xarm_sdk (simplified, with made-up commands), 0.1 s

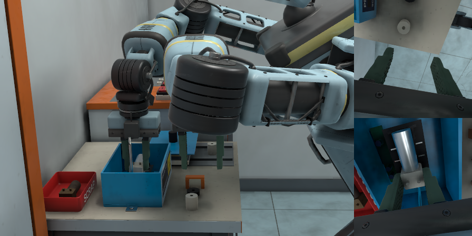R 499 61 871, 1 -2 -100, -100 0 -1, 31. L 345 165 915, 0 -1 -100, -100 0 0, 60. Base. Camera 291 1144 1290, 10 -96 -27, -100 -9 -4
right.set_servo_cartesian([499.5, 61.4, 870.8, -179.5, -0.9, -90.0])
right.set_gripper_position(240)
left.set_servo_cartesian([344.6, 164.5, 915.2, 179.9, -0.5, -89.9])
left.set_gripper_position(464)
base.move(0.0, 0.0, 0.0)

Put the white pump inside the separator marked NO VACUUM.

right.set_servo_cartesian([500.5, 60.3, 871.8, -179.6, -0.3, -89.9])
right.set_gripper_position(0)
left.set_servo_cartesian([345.1, 164.3, 915.2, 179.9, -0.5, -89.9])
base.move(0.1, -0.1, 0.0)
